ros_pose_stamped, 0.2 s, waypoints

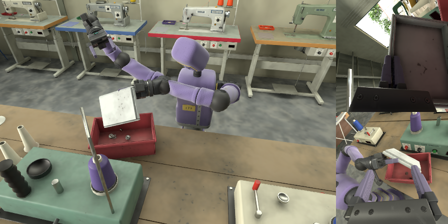R 224 -369 365, 71 59 -39, 53 -81 -25, 68. L 309 -282 237, 43 -90 -2, 62 31 -72, 3. Camera 963 34 683, -78 -15 -61, -19 98 0
right_pose: {position: {x: 0.2239, y: -0.3686, z: 0.3652}, orientation: {x: -0.815, y: -0.174, z: -0.490, w: 0.256}}
right_gripper: {position: 0.0680}
left_pose: {position: {x: 0.3093, y: -0.2820, z: 0.2369}, orientation: {x: 0.114, y: 0.705, z: -0.576, w: 0.397}}
left_gripper: {position: 0.0035}

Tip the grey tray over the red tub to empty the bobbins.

right_pose: {position: {x: 0.2237, y: -0.3687, z: 0.3657}, orientation: {x: -0.815, y: -0.174, z: -0.491, w: 0.255}}
left_pose: {position: {x: 0.3048, y: -0.2803, z: 0.2365}, orientation: {x: 0.122, y: 0.701, z: -0.576, w: 0.403}}
left_gripper: {position: 0.0000}
